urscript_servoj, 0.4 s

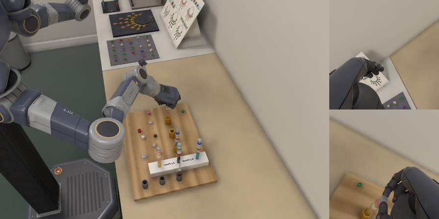R joints 29 79 -99 90 41 -63 85, 574 -63 147, 5 16 -99, 99 -12 3, 2, tips 17 34 106, 19 57 108, 6 44 65, -9 41 58, -21 40 53. L joints 47 77 -28 93 52 -115 13, 505 338 417, 0 0 -100, -100 0 0, 96, tips 15 12 123, 21 -106 124, 4 -106 125, -13 -107 122, -28 -104 102. Torso joints 627. Base. Camera 390 -814 974, 15 65 -74, 97 -23 -1
servoj([0.5029, 1.3728, -1.7337, 1.5675, 0.7154, -1.0974, 1.4821]) # right
rq_move(250) # right
set_thumb([0.017, 0.034, 0.106]) # right
set_index([0.019, 0.057, 0.108]) # right
set_middle([0.006, 0.044, 0.065]) # right
set_ring([-0.009, 0.041, 0.058]) # right
set_little([-0.021, 0.040, 0.053]) # right
servoj([0.8262, 1.3355, -0.4844, 1.6261, 0.9020, -2.0135, 0.2264]) # left
rq_move(0) # left
set_thumb([0.015, 0.012, 0.123]) # left
set_index([0.021, -0.106, 0.124]) # left
set_middle([0.004, -0.106, 0.125]) # left
set_ring([-0.013, -0.107, 0.122]) # left
set_little([-0.028, -0.104, 0.102]) # left
set_torso([0.627])
set_base([0.000, 0.000, 0.0000])

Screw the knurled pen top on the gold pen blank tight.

servoj([0.2160, 1.3099, -1.6208, 1.3861, 0.6482, -1.6532, 2.0792]) # right
rq_move(255) # right
set_thumb([0.018, 0.039, 0.103]) # right
set_index([0.020, 0.052, 0.105]) # right
set_middle([0.006, 0.045, 0.063]) # right
set_ring([-0.010, 0.041, 0.057]) # right
set_little([-0.021, 0.041, 0.051]) # right
servoj([0.8263, 1.3358, -0.4840, 1.6275, 0.9023, -2.0143, 0.2274]) # left
set_base([0.000, 0.000, 0.0003])
